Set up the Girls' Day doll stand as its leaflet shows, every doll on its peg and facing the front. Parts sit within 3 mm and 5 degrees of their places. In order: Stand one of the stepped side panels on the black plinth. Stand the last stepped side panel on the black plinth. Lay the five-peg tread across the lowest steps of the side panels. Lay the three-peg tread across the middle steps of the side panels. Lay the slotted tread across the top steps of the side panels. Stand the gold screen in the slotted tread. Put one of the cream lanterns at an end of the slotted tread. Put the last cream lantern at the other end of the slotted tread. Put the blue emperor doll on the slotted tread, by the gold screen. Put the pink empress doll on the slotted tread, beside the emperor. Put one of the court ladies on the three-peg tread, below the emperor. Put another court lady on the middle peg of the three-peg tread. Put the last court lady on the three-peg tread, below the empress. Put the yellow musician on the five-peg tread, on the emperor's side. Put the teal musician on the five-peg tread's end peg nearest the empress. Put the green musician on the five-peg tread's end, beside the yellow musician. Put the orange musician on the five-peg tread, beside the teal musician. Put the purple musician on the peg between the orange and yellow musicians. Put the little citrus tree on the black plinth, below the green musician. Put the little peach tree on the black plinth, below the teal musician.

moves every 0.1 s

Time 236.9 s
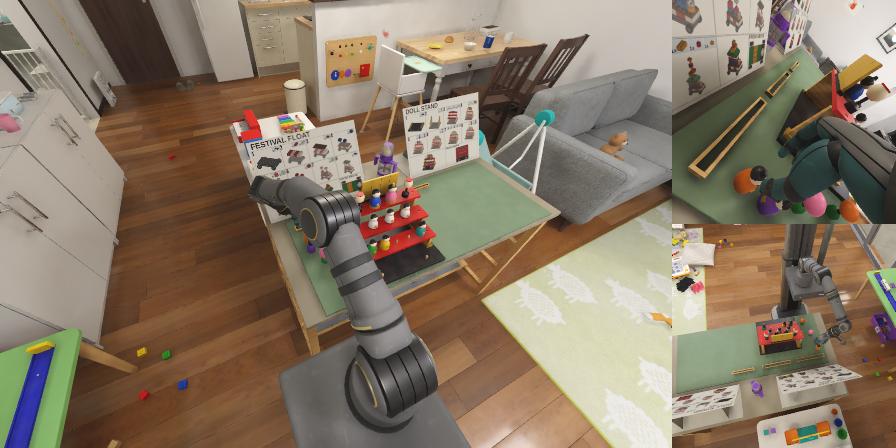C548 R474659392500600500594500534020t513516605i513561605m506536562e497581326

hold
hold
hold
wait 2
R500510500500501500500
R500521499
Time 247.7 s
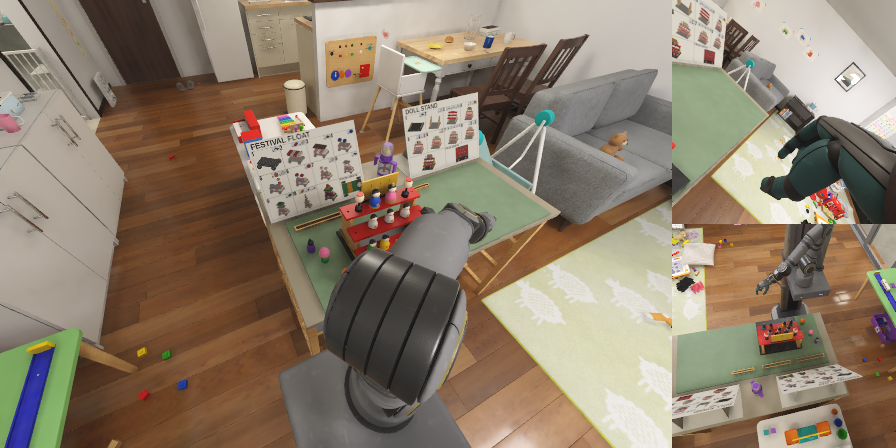C548 R586622347524595519584470544017t513519605i513560605m505536562e510548270

R519516486500490503500e499499516
R480512513500473508500e498500509
R431508540499454513500e495501499
R390506544492442519500e493502491
R374510520482441522500e493502487
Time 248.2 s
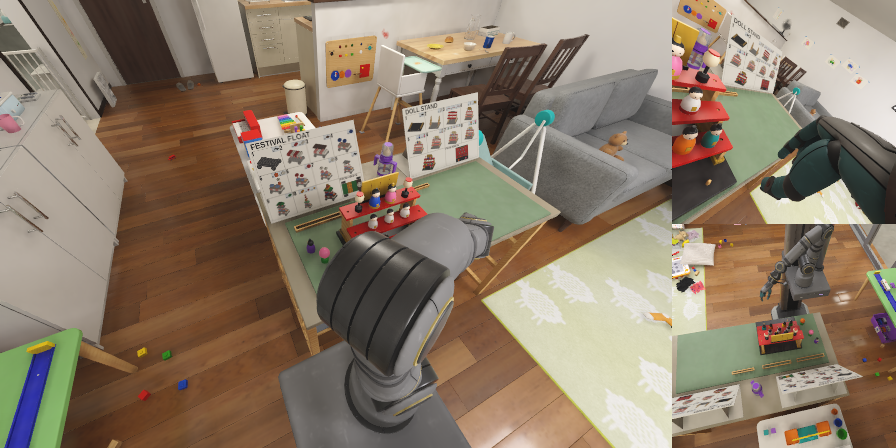C548 R576627352505597524565478573017t513519605i513560605m505536562e509549273

R387514488472453521500e495502485
R423514470469475516500e499501486
R461510470473498508500e503500488
R488506478478513501500e506499490
R500503486484519496500e508499491
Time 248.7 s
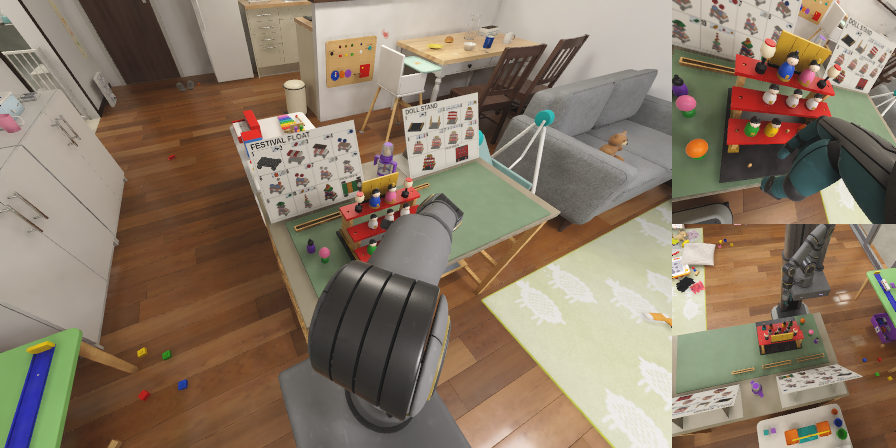C548 R538632344476595481529526592017t513519605i513560605m505536562e508549267

R506500490488522493500e508500491
R510498494492522491500e507500492
R512496497496522489500e507500493
R514494501499521488500e507500493
R514492504502520488500e507500494
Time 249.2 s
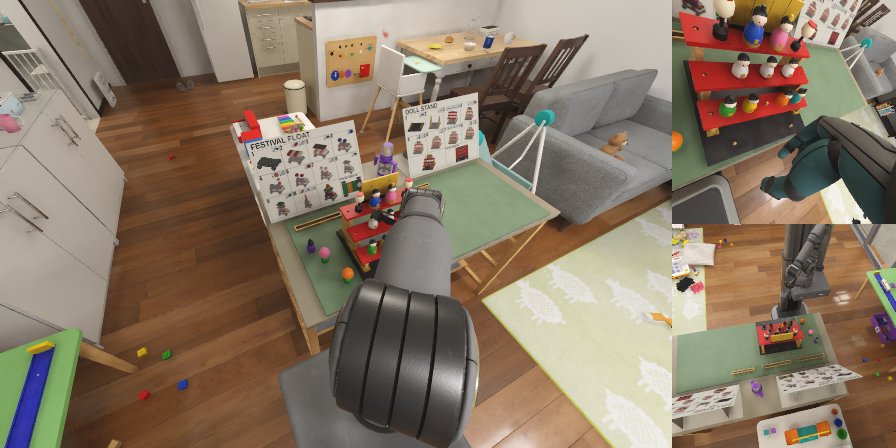C548 R542631341481595477561530573017t513519605i513560605m505536562e511549263

R514490506504518488500e506500495
R513489508506516489500e506500495
R511489509508514490500e505500495
R510489509509512491500e505500496
R508489509508510492500e504500497
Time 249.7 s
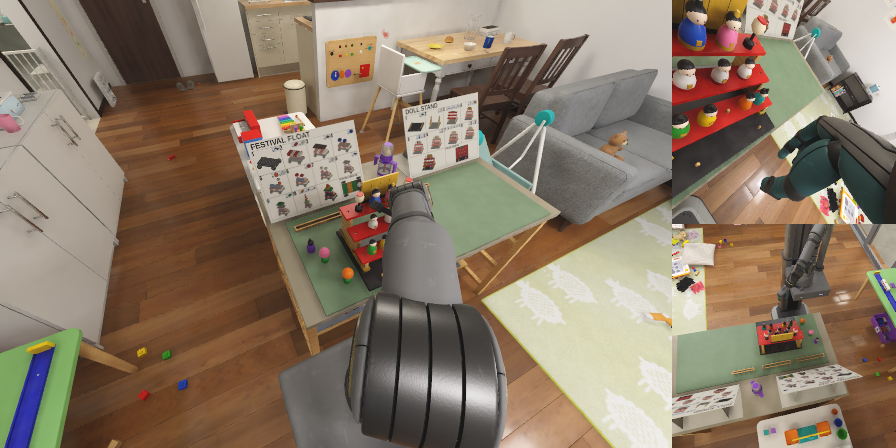C548 R548627345493599489581512558017t513519605i513560605m505536562e514549261

R507490509508508494500e504500498
R505492508507507495500e503500498
R504493506505505496500e502500498
R502496504503503497500e501500499
hold
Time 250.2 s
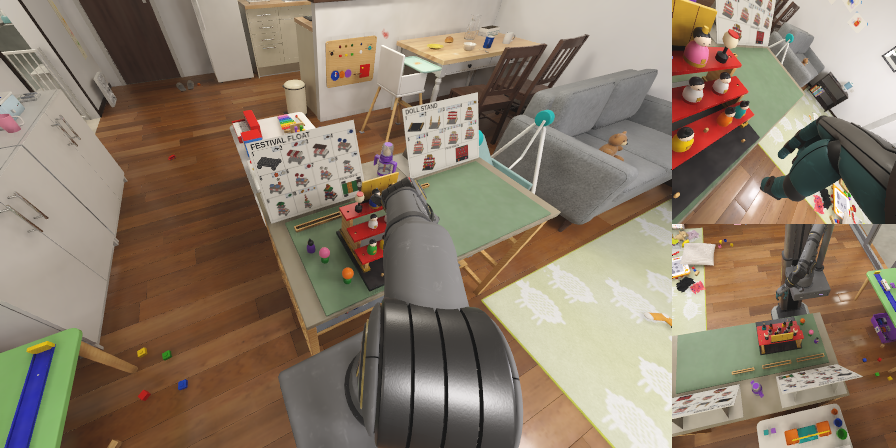C548 R550623348500600499586501550017t513519605i513560605m505536562e515549260

hold
R500500501
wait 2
R498497502500501500500t500498499i500502500
R494495504500502500500
R485495508498504501500
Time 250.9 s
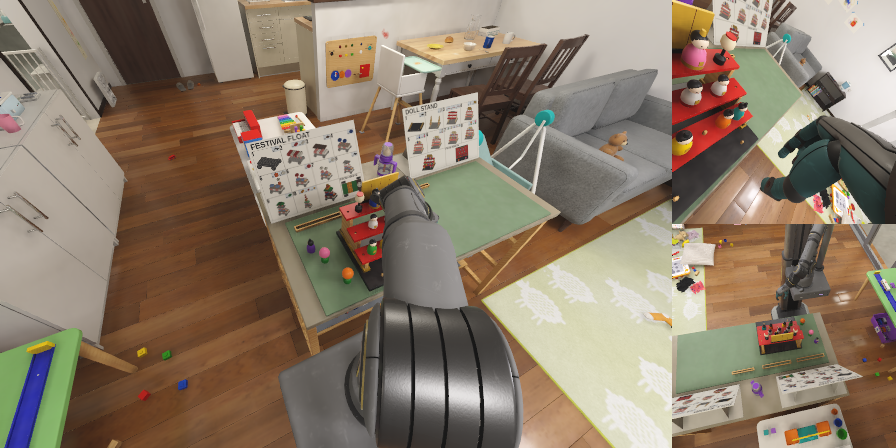C548 R550622348501600500587499549018t513518604i513561605m505536562e515549261

R475499512497507501500t500499500
R463505519495510502500
R453511523494513502500
R447517527493515503500
R444520527493516503500
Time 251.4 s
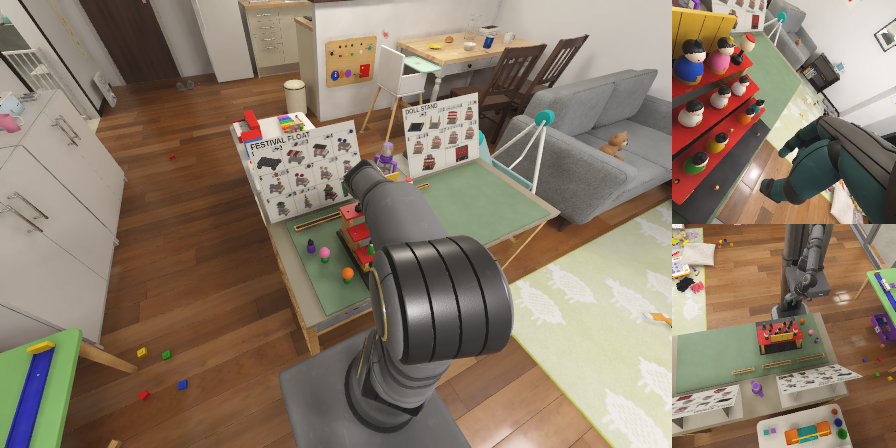C548 R533625356498600492594505534020t513517604i513562605m505536562e519547276

R444523527494516503500
R444524527494515504500
R445526527494515504500
R445528526494515505500
R446530525495515505500
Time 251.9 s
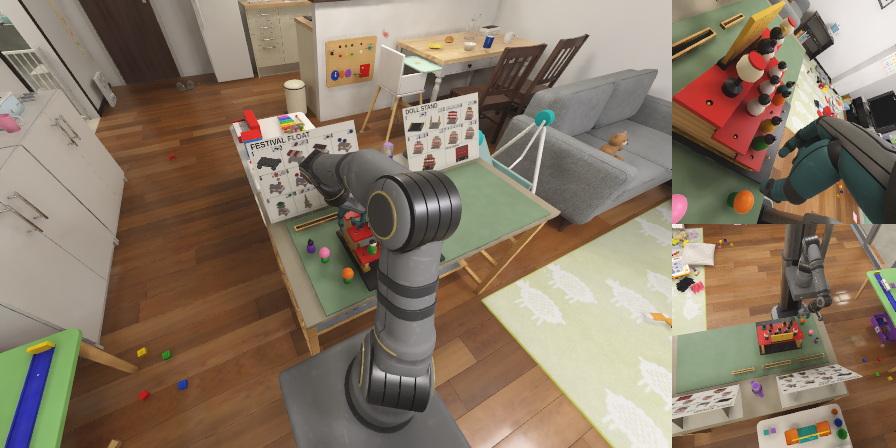C548 R508636368490598484599512509020t513517604i513562605m505536562e521555307

R448531525495514505500
R450532524496513505500
R453534523496513505500
R459534519497511504500
R467532516498509504500
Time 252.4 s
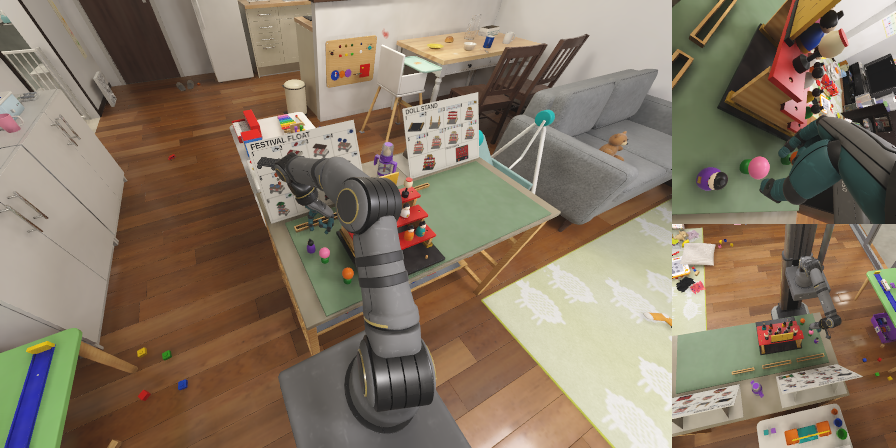C548 R485650378479596480598518487020t513517604i513562605m505536562e512575327

R477528511499506503500
R486523507500504502500
R494514504500502501500
R498506502
hold
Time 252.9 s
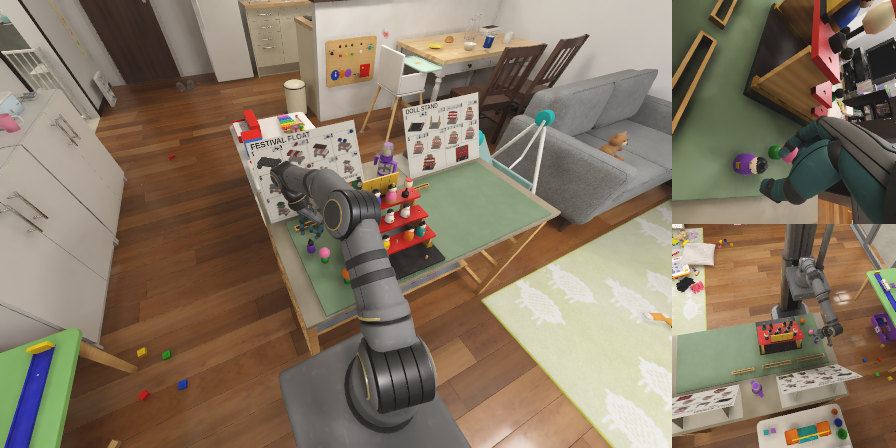C548 R479659381476595480596521481020t513517604i513562605m505536562e507584331

hold
R500501499502499498500
R500502499504497496500
R499502498506497493500
R499503498508497490500
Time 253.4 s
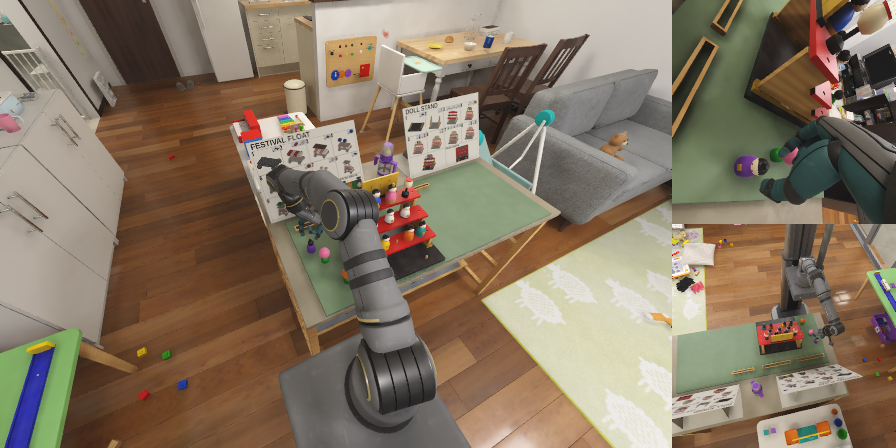C548 R478660381482597485598516485020t513517604i513562605m505536562e505583330

R499504498510497488500e489497495
R498505498512496487500e488497494
R498507498511494489500
R499510498509492491500
R500513499505491495500
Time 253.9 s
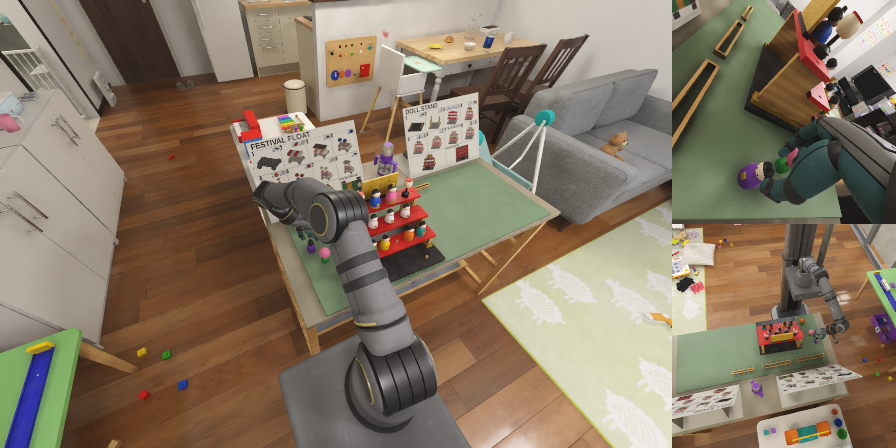C548 R478664380499600499600501495020t513517604i513562605m505536562e501582328

R500514499502491498500
R500513500
R501511500500497500500
R501507500
R501503500500499500500
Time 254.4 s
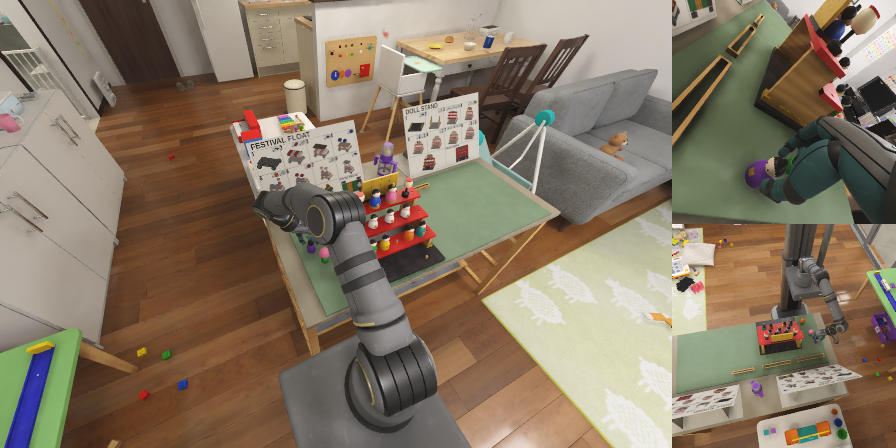C548 R478669380500600500600500502020t513517604i513562605m505536562e499583328

hold
Rt500503500i500498500
Rt500505500i500495500
hold
Rt500504500i500495500
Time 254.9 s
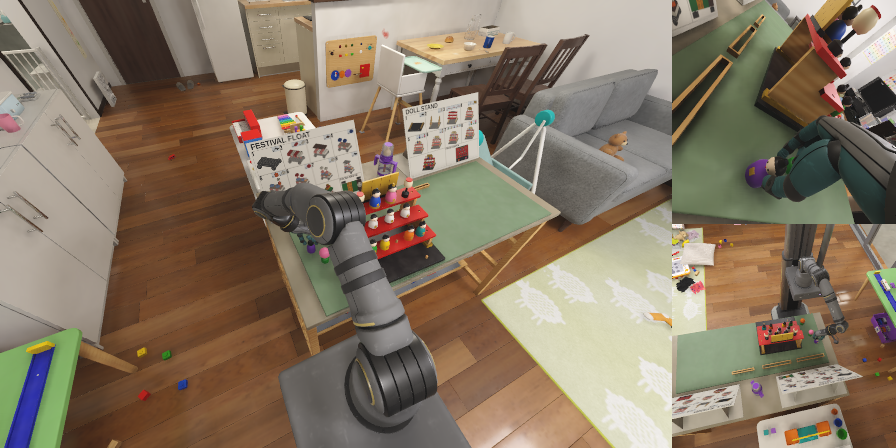C548 R478669380500600500600500502013t513521604i513558605m505536562e499583328

Rt500504500i500495500
Ri500495500
Rt500504500i500495500
Rt500502499i500497499
Rt500506498i501494498m500500498
Rm500500497
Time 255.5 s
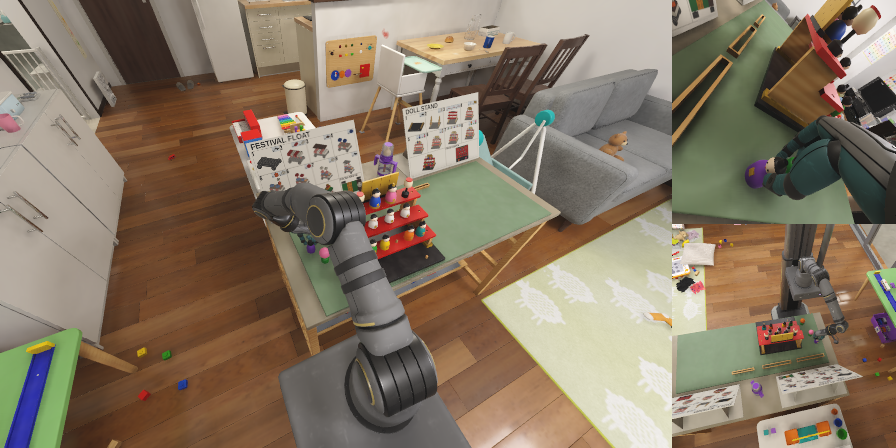C548 R478669380500600500600500502010t513523604i513554605m505536562e499583328

Rt500508498i501493498
Rm500500497
Rm500500497
Rt501507499
Rm500500497
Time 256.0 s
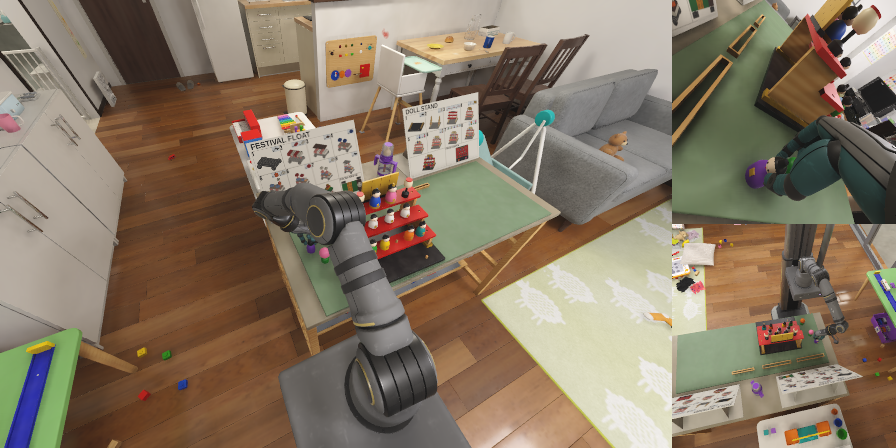C548 R478669380500600500600500502009t513523604i513554605m505536557e499583328

hold
R501498500
R501488500
R501476501m500501499
R501462501500499500500
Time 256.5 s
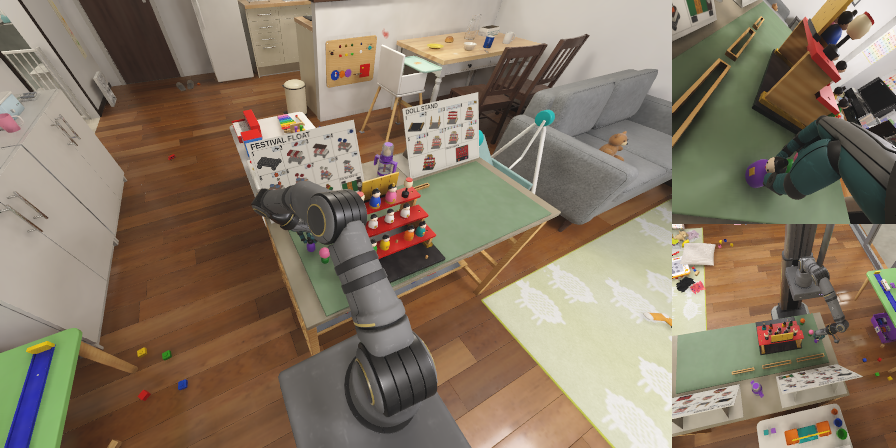C548 R478665380500600500600500502009t513523604i513554605m505537555e500581327

R503451502500497500500
R506442505500492500500e514473486
R510438508500487500500
R514441511500483500500
R516446512500480500500
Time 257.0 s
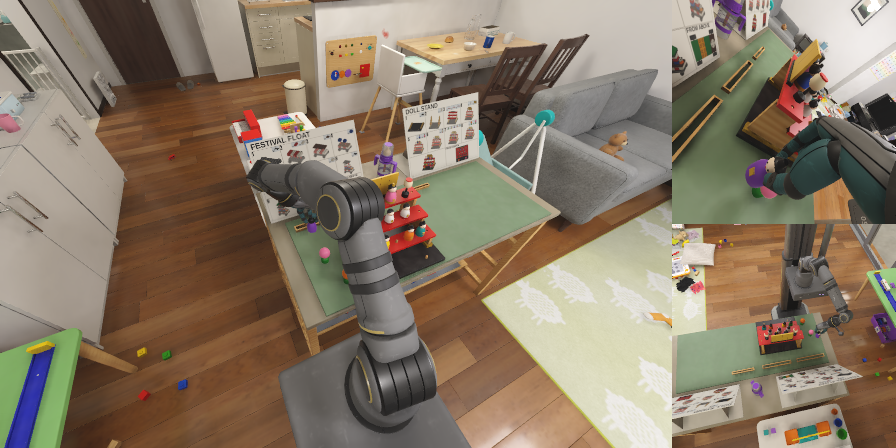C548 R481641383500600500599500516010t513523604i513554605m505537554e506569320

R518454513500478500500
R519461512500477499500
R518468512500477499500
R518472511500477499500
R518476510500477500500
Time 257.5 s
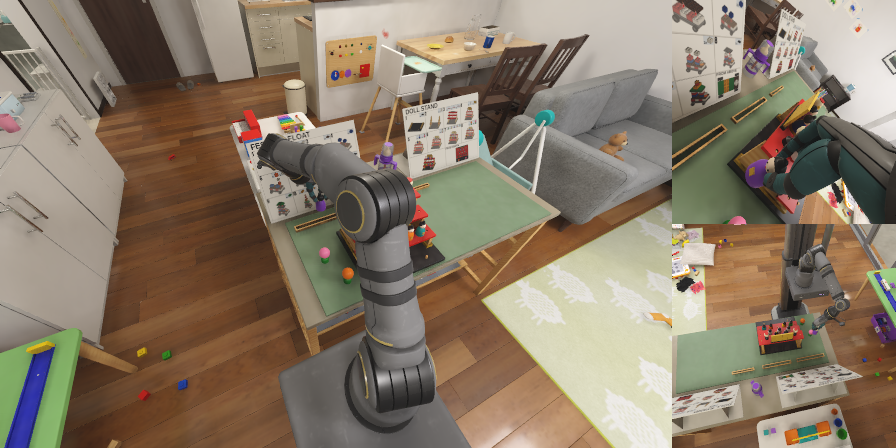C548 R489624388500600500587500549010t513523604i513554605m505537554e513559311

R519479509500477500500
R519482508500477500500
R519484508500477500500
R518485507500477500500
R519487506500477500500
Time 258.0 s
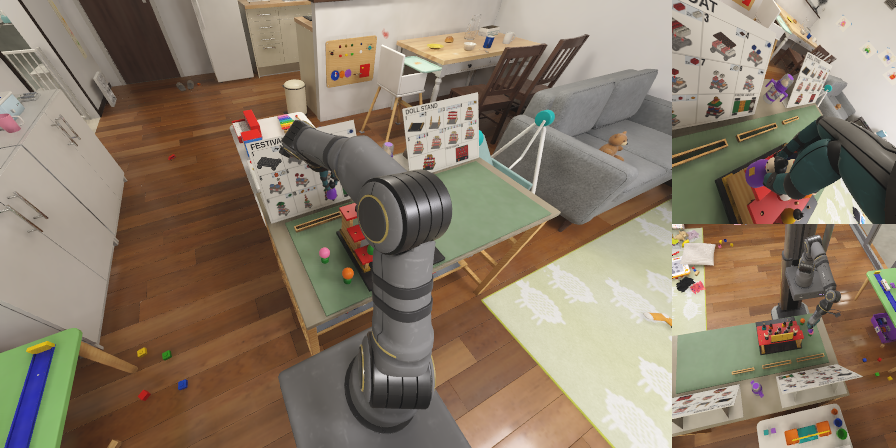C548 R497615392500600500564500577010t513523604i513554605m505537554e519553302

R519489505500477500500
R519490504500477500500
R519491504501477500500
R519493503501477500500
R520494502500477500500
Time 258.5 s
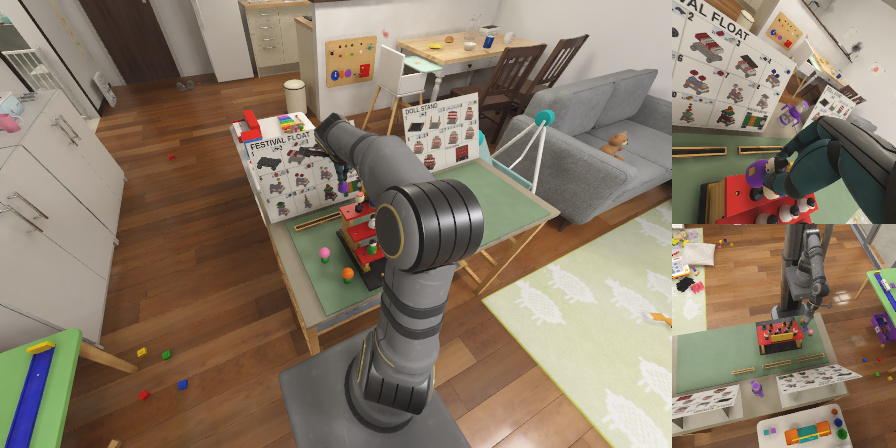C548 R506611394500600501533499595010t513523604i513554605m505537554e523550294

R520495501500477500500
R520496501500477500500
R520497500500477499500
R520499499500476499500
R520500498500476500500
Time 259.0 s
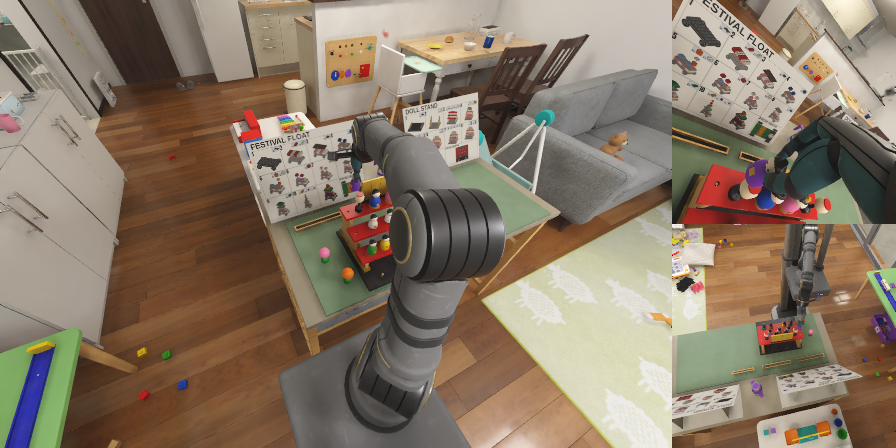C548 R515610394500600501497499600010t513523604i513554605m505537554e526549290

R520501497501476500500e514501500
R520502497501477500500
R520503496500477500500
R520504495500476500500
R520506494500476500500
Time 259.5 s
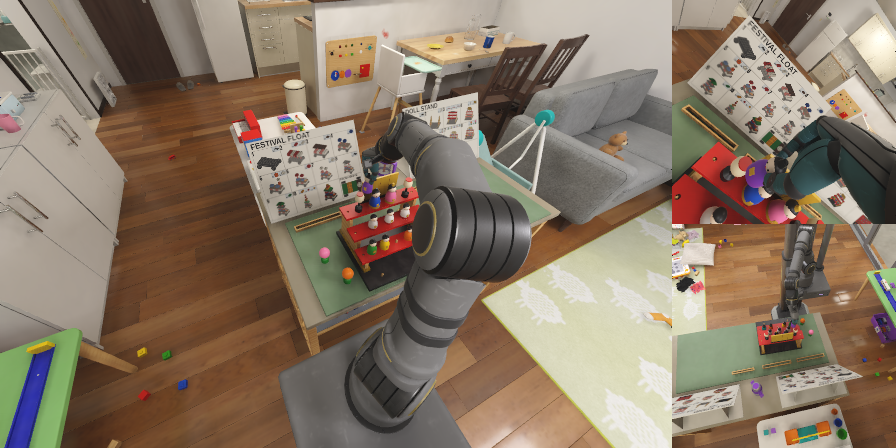C548 R524611392500600501462499593010t513523604i513554605m505537554e533550291

R520507493500476500500
R520509492500477500500
R521511491500477500500
R521513491500477500500
R521514490500477500500
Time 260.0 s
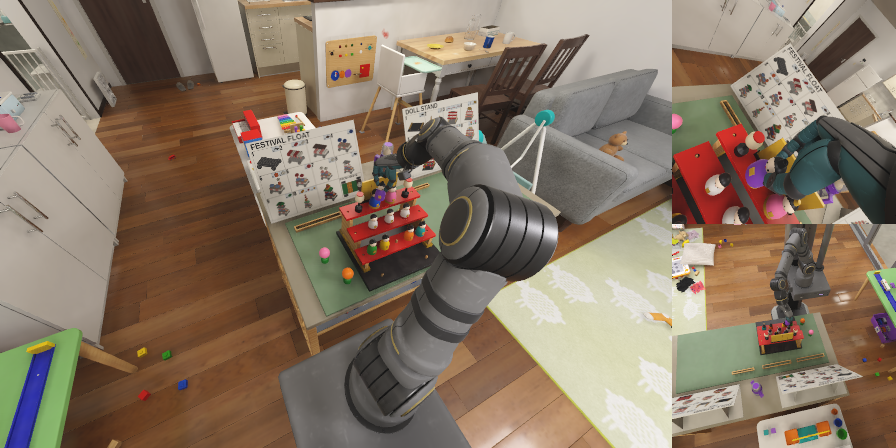C548 R532614388499600501434498575010t513523604i513554605m505537554e542553294

R521517489500477500500
R521519489500477500500
R521524488500477500500
R521529487500477500500
R520537486500478500500
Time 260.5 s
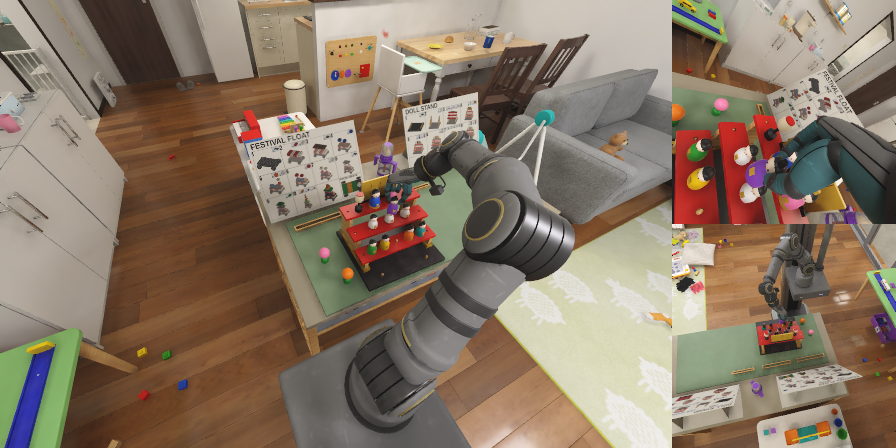C548 R542625382498600501410498544010t513523604i513554605m505537554e553560299

R519543487500479500500
R515546489500483500500e523523511
R510545492500488499500e519522510
R505539496
R502530498
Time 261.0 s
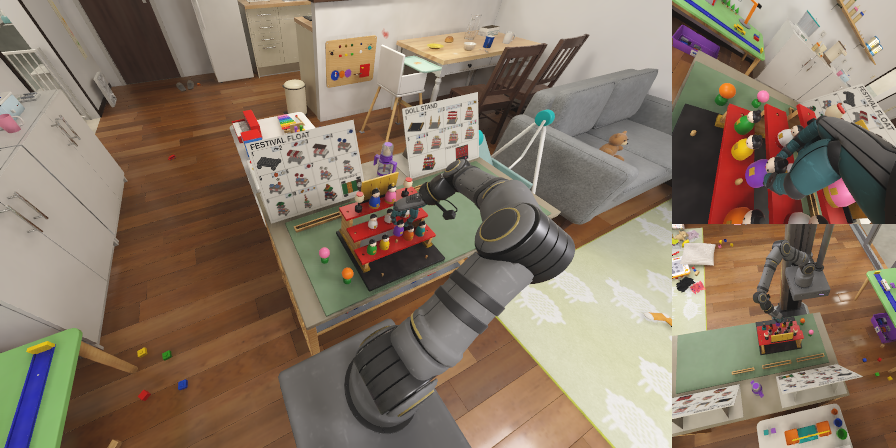C548 R548644378498600501402498522010t513523604i513554605m505537554e563570303

R500518500
R499508500500500500500
hold
hold
hold
R500501500498499498500
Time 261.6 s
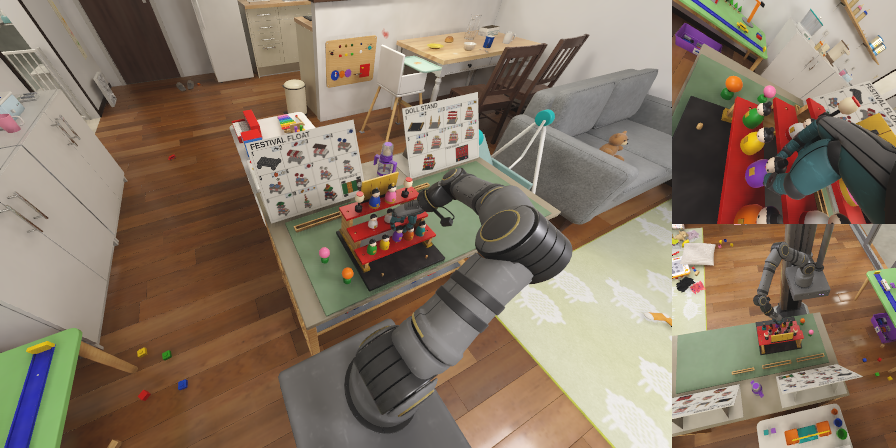C548 R549649378498600501402498521010t513523604i513554605m505537554e564571304

R500503499497499496500
R500506499
R500508500
R499509500
R499508501
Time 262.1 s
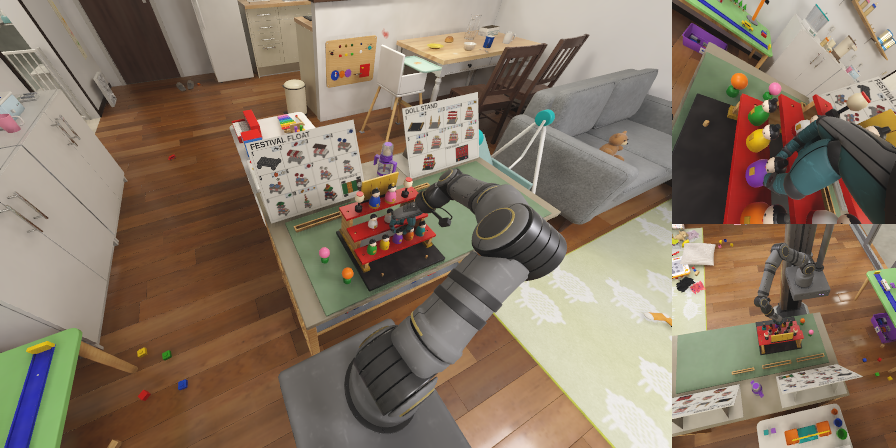C548 R549651377502600499402502520010t513523604i513554605m505537554e563572305

hold
R500502500
hold
hold
hold
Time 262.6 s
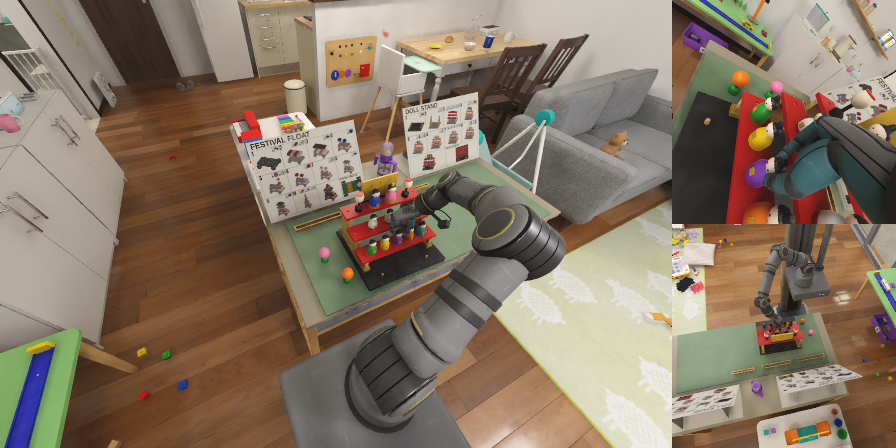C548 R549653377502600499402502520010t513523604i513554605m505537554e563572306

Rt501506499i501495499
R500498501t500502500i500498500
Rt500499500i500501500
R499497500i500501500
R499490500t500498500i500502500
R499480500t500497500i500502500
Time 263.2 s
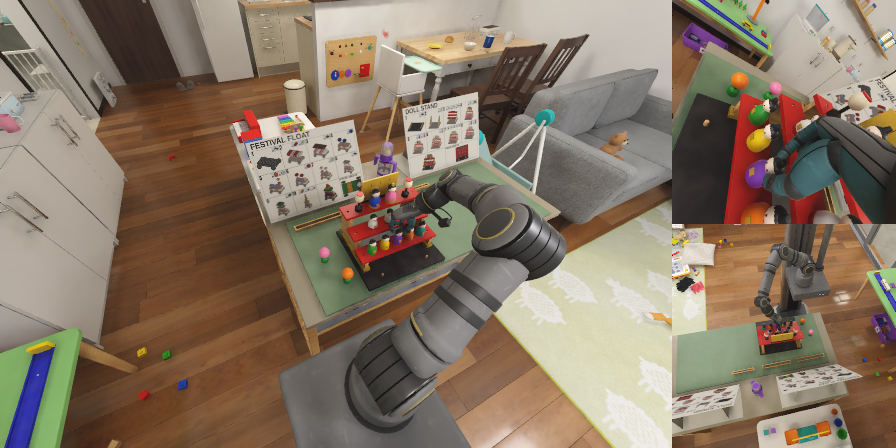C548 R549650377502600499402502520013t513522605i513556606m505537554e563572305

R498473499t500497500i500503500
R494472497t500499500i500502500m500499502
R485479490500502500500t500495500i500507500m500500505
R474488483500503500500t500490500i500511500m500499506
R461498475500504501500m500500505
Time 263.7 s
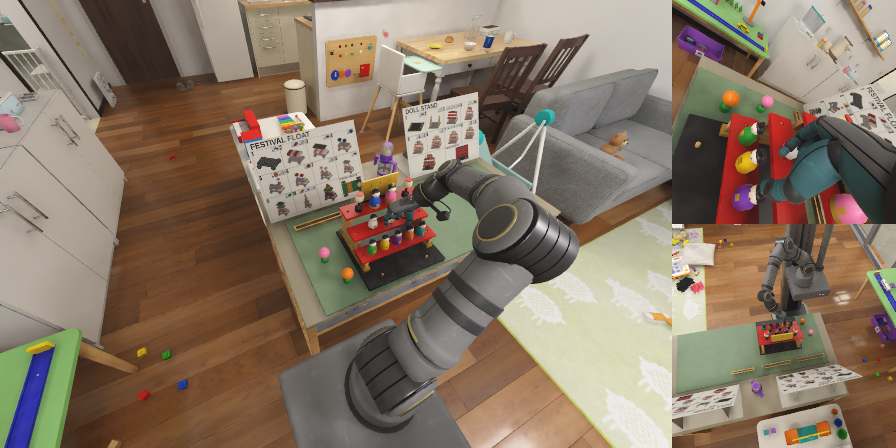C548 R544641374502600499402502522021t513516605i513563606m505537559e559565300

R453506470500504501500m500500503
R449512466500505501500m500500502
R448517466500505501500
R450521467500505501500
R454524470500504501500
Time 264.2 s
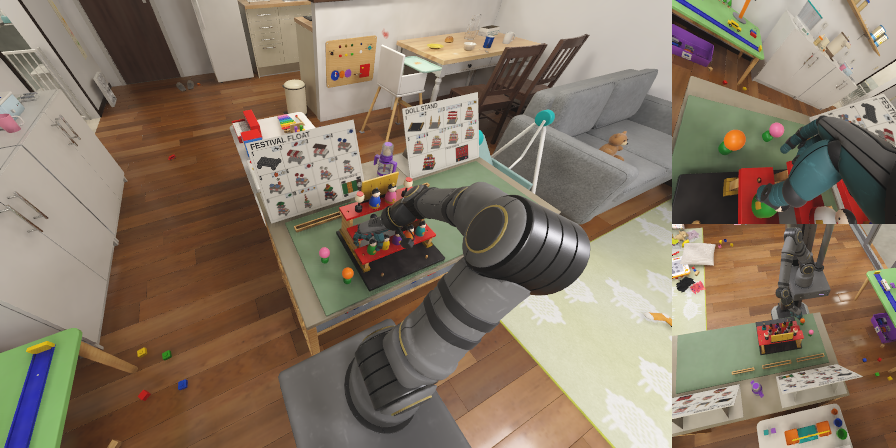C548 R522647360501600499404501529030t513510605i513569606m505536562e549555292

R461525474500503501500
R469525479500503500500
R478524486
R487521492
R494513496
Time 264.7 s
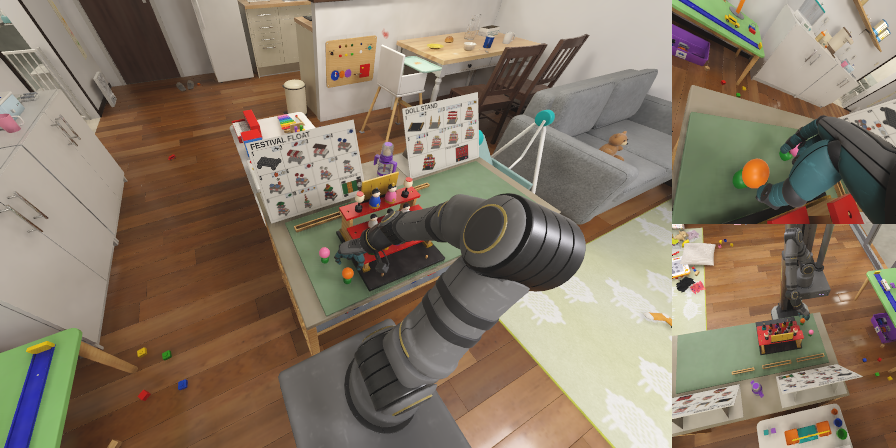C548 R509658351501600500406501533030t513510605i513569606m505536562e548555292

R498506499
hold
hold
hold
R500510501500500501500
R500520501
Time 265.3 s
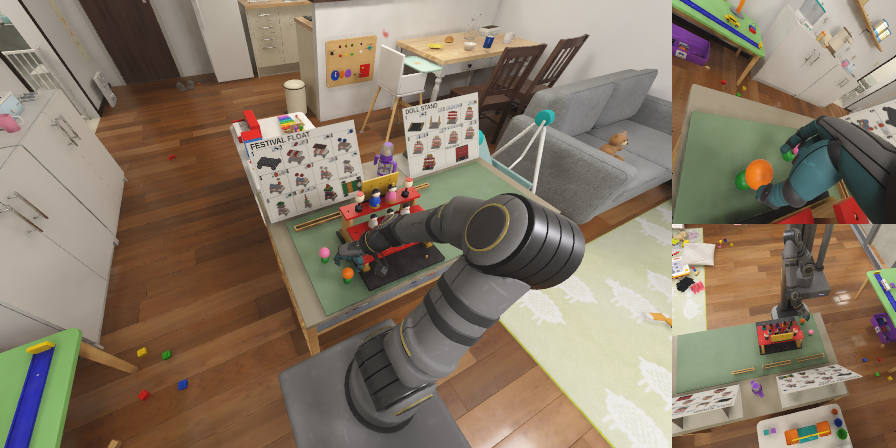C548 R508660351500600500406500533030t513510605i513569606m505536562e550556294

R500525501
R500521501
R500513500
R500506500
hold
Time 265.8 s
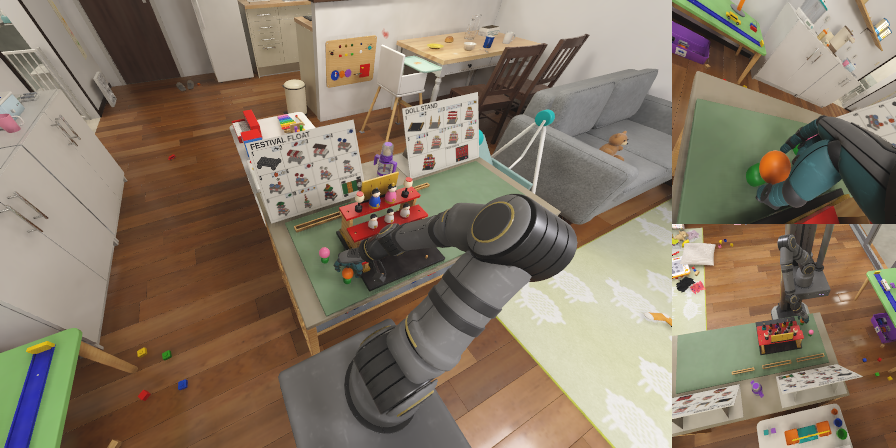C548 R508668351500600500406500533030t513510605i513569606m505536562e555562299

Rt500503500i500497500
Rt500506500i500495500
hold
Rt500505500i500495500
Rt500504500i500494500
Rt500504500i500494500
